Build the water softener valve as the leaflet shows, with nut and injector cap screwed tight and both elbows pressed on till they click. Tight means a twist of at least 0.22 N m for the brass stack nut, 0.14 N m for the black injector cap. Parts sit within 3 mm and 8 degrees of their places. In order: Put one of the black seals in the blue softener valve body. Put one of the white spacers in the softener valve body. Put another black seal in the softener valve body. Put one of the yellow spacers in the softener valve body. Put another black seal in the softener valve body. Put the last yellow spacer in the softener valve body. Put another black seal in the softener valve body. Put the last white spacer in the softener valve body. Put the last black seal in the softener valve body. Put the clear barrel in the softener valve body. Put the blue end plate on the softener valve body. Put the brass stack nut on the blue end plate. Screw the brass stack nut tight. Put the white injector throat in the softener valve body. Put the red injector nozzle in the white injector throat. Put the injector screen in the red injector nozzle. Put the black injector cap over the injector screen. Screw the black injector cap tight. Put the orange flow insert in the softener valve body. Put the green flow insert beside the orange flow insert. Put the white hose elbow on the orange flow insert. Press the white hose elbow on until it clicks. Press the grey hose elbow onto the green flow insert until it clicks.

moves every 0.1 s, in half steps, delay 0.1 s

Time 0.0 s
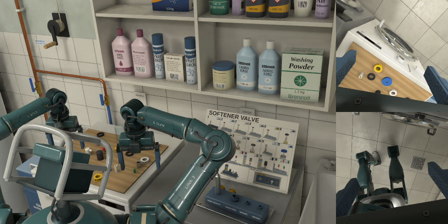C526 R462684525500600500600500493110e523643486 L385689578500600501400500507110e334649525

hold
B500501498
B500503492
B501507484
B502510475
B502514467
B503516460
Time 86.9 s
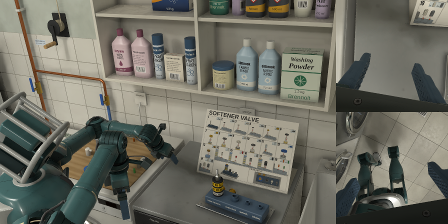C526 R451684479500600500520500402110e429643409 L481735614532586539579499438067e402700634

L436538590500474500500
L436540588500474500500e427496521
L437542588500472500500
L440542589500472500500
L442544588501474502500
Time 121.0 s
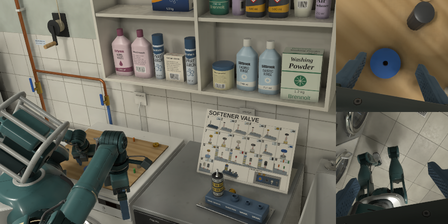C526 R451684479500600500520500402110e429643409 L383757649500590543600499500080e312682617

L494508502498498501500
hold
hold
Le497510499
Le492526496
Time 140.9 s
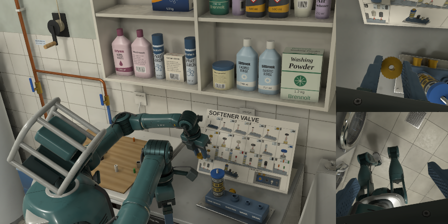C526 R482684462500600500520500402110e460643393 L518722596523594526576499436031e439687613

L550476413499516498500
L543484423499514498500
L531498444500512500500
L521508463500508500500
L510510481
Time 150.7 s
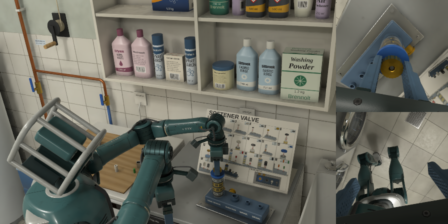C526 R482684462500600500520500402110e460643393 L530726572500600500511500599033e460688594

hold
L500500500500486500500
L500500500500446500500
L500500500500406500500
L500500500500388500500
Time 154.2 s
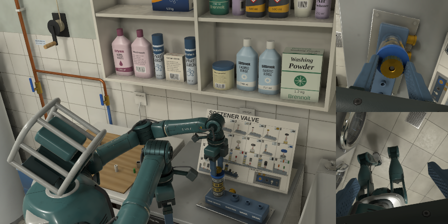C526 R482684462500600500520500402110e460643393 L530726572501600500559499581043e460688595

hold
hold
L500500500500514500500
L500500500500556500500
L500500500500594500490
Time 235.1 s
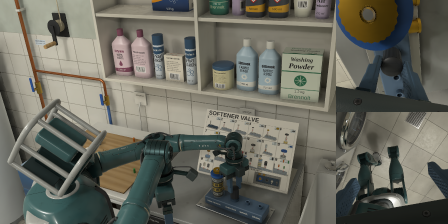C526 R482684462500600500520500402110e460644393 L546742562500600499590500544033e471693574

L500500500500616500500
L500500500500616500500
L500500500499616498500
L497500499499614498500
L497500499499614498500
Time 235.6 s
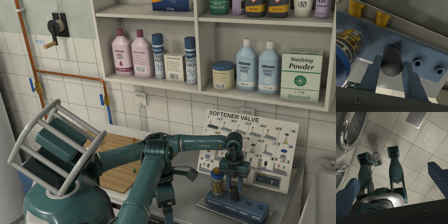C526 R482684462500600500520500402110e460644393 L546742562500600499584499446033e472693574

L497500499500616500500
L498500501500616500500
L498500501500614500500
L498500501500616500500
L498500501500616500500
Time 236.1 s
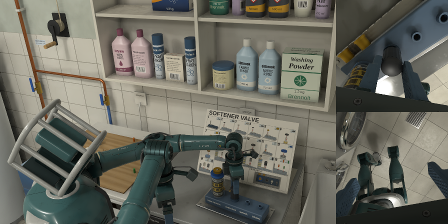C526 R482684462500600500520500402110e460644393 L546742561501600499497500400033e471693574

L496500501500616500500
L496500501500614500500
L496500501500614500500
L499500503501614502500
L499500503500616500500
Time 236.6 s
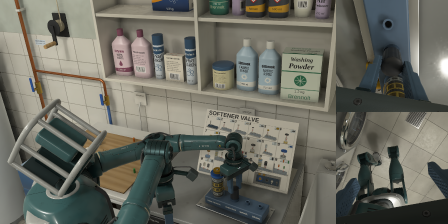C526 R482684462500600500520500402110e460644393 L546742561501600499413500451033e471693575

L499500503500616500500
L499500503500614500500
L499500503502616499500
L499500503502616499500
L499500503500614500500
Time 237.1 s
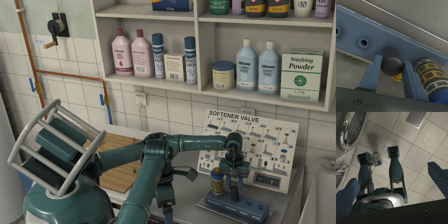C526 R482684462500600500520500402110e460644393 L546742561500600499413501550033e471693574

L499500503500614500500
L501500502500614500500
L501500502499608498500
L501500502499570498500
L501500502500528500500
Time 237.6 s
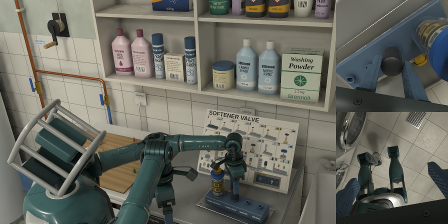C526 R482684462500600500520500402110e460644393 L545742561501600499492501600033e471693574

hold
hold
L501500502500500500510
L501500502500500500509
hold
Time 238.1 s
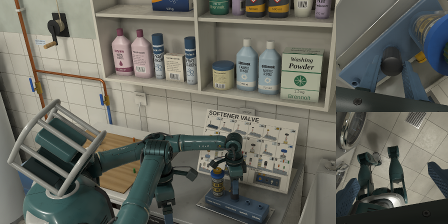C526 R482684462500600500520500402110e460644393 L546742562500600499498501600038e471693574

hold
L499498498500492500500
L499500498500454500500
L500500500500412500500
L500500500500388500500
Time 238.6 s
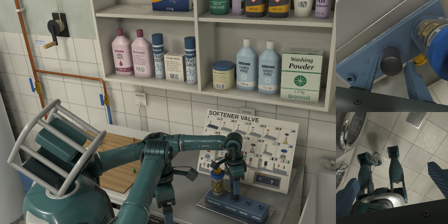C526 R482684462500600500520500402110e460644393 L546742562500600499477501597042e471693574

L500500500500384500500
L500500500500386500500
L500500500500386500500
L500500500500384500500
L499500498500384500500
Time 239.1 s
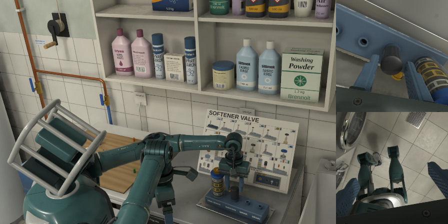C526 R482684462500600500520500402110e460644393 L546742562500600500405501531042e471693574

L500500500500386500500
L500500500500386500500
L500500500500384500500
L499500498500384500500
L500500500500386500500
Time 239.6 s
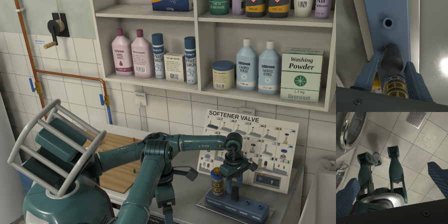C526 R482684462500600500520500402110e460644393 L545742562500600500425500434042e471693574

L500500500500386500500
L500500500500384500500
L500500500500386500500
L500500500500386500500
L500500500500384500500
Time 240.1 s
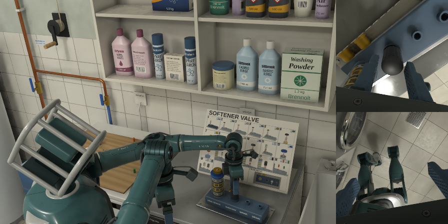C526 R482684462500600500520500402110e460644393 L545742561500600500517499401042e471693574

L500500500500384500500
L500500500500386500500
L500500500500384500500
L500500500500384500500
L500500500498386501500
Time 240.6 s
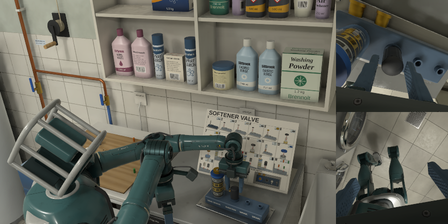C526 R482684462500600500520500402110e460644393 L546742561501600500593499464042e471693575

L500500500498386501500
L500500500500384500500
L500500500501384502500
L500500500501386502500
L500500500500392500500
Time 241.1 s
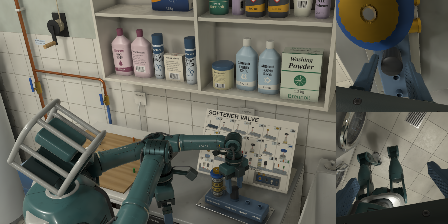C526 R482684462500600500520500402110e460644393 L546742562500600499579500562042e471693575

L500500500500430500500
L500500500500472500500
hold
L500500500500500500486
hold
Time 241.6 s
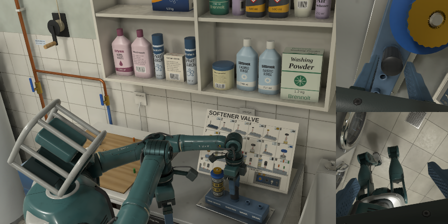C526 R482684462500600500520500402110e460644393 L546742561501600500547500588041e471693574

hold
hold
L500500500500508500500
L500500500500546500493
L500500500500588500504
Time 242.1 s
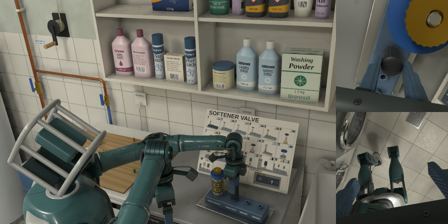C526 R482684462500600500520500402110e460644393 L546742561501600500551500586033e471693574

L500500500500610500500
L500500500500614500500
L500500500500616500500
L500500500500616500500
L498500501500616500500
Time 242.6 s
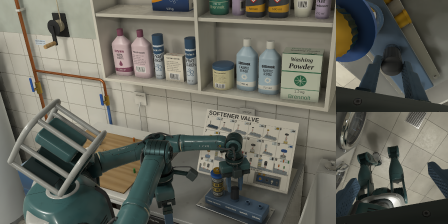C526 R482684462500600500520500402110e460644393 L546742561500600499600500505033e471693574

L498500501500614500500
L498500501500616500500
L498500501500616500500
L498500501500616500500
L498500501500614500500
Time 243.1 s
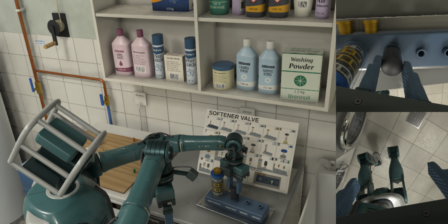C526 R482684462500600500520500402110e460644393 L546742561501600500556499417033e471693574

L498500501500614500500
L498500501500616500500
L498500501500616500500
L498500501500616500500
L498500501500616500500
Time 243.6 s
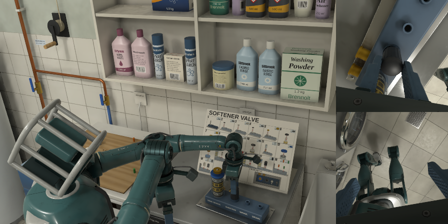C526 R482684462500600500520500402110e460644393 L546742561501600500458500409033e471693574

L498500501500616500500
L499500503500614500500
L499500503500614500500
L499500503500616500500
L499500503500616500500
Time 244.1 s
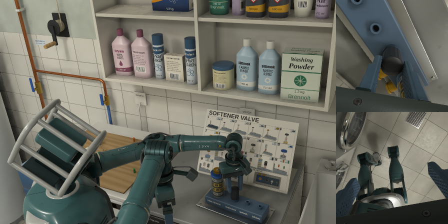C526 R482684462500600500520500402110e460644393 L546742561501600499401501489033e471693574

L499500503500614500500
L499500503500614500500
L499500503500616500500
L499500503500616500500
L501500502500616500500
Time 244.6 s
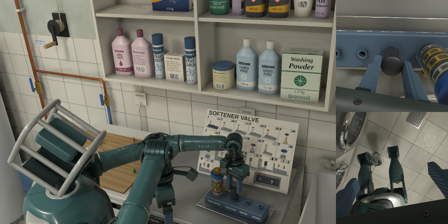C526 R482684462500600500520500402110e460644393 L546742561500600499440501580033e471693574

L501500502499608498500
L501500502499568498500
L501500502500528500500
hold
hold
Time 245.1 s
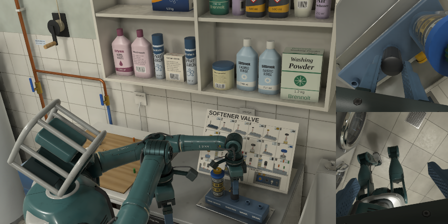C526 R482684462500600500520500402110e460644393 L546742561500600499497501600033e471693574

L500500500500500500510
L500500500500500500509
hold
L500500500
L500500500500492500500
